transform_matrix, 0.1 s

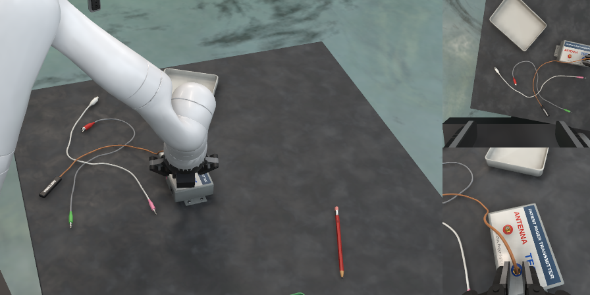R 525 -227 910, 22 45 -87, 90 -43 0, 15. L 458 39 1180, 0 0 -100, 0 -100 0, 85. Camera 37 -1129 1903, 40 63 -67, 86 -51 4
right matrix: 0.369 0.904 0.217 0.525 0.784 -0.428 0.450 -0.227 0.500 0.004 -0.866 0.910; gripper: 0.015
left matrix: 1.000 0.000 0.002 0.458 0.000 -1.000 -0.001 0.039 0.002 0.001 -1.000 1.180; gripper: 0.085

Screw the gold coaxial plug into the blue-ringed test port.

right matrix: 0.179 0.979 0.099 0.529 0.847 -0.205 0.490 -0.229 0.500 -0.003 -0.866 0.910
left matrix: 1.000 0.000 0.001 0.458 0.000 -1.000 -0.001 0.039 0.001 0.001 -1.000 1.180
